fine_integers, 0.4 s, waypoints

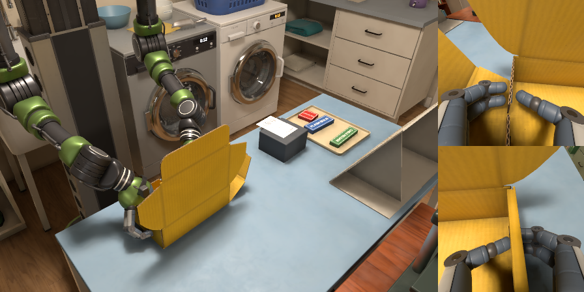R 537 -109 15, 65 -2 -76, 5 -100 6, 4, tips 0 -7 126, 12 14 129, -12 13 129. L 523 112 40, 83 5 -55, 6 -100 0, 13, tips 0 16 129, 12 -14 130, -12 -15 131. Base. Camera 1108 -375 737, -62 52 -59, 65 76 -1
53669,-10940,1460,29054,997,10676,357,0,-689,12551,1151,1410,12936,-1151,1346,12881,52298,11213,3978,-27347,-818,-14757,1288,0,1569,12875,1151,-1408,12981,-1151,-1450,13078,0,0,0

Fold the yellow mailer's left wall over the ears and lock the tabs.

53609,-10929,572,29024,1145,11217,0,0,195,11962,1152,253,12413,-1151,472,12476,51180,11839,10029,-28001,-934,-14471,3334,0,2520,12969,1152,-2422,13076,-1151,-2415,13079,9,8,2
